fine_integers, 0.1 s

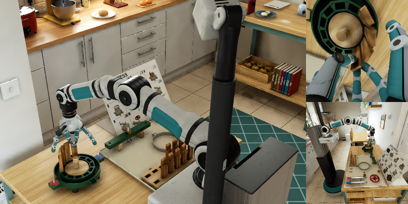R 779 73 151, 0 -1 -100, 87 -50 0, 13, tips 0 -15 146, 91 -30 144, 8 12 147, -8 12 147, -91 -29 145. Base. Camera -493 864 1251, 60 -61 -52, -72 -70 0
77938,7279,15133,27166,15723,-109,1313,0,-1460,14644,9074,-2972,14398,845,1200,14701,-849,1164,14662,-9108,-2932,14452,0,0,0

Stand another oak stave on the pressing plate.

77937,7281,15168,27165,15722,-98,2358,0,-1975,14597,10409,-3383,13627,1227,1658,14667,-1176,1593,14582,-10587,-3391,13484,-10,-12,-4
